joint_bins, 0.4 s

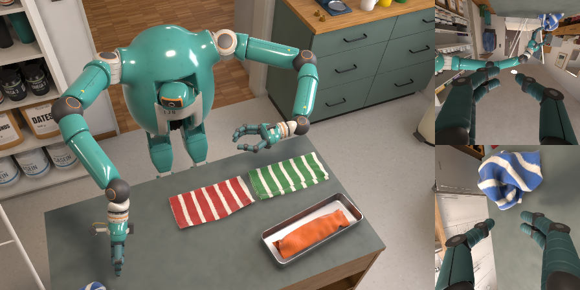R joints 106 55 -116 68 -98 46 52, 699 -362 986, 55 -26 -79, -82 2 -58, 44, tips 0 -31 146, 12 30 147, -12 30 146. L joints 62 74 -63 96 3 56 -13, 456 127 1097, -1 -100 0, 100 -1 -1, 26, tips 0 22 145, 12 -21 146, -12 -21 146. Torso joints 484. Base. Camera 1264 -240 2101, -62 22 -76, 34 94 -1

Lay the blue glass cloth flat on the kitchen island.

113 121 135 90 141 121 97 90 128 128 128 128 128 128 128 128 128 128 128 128 128 128 128 128 53 128 128 128 128 128 128 128 128 128 128 128 128 128
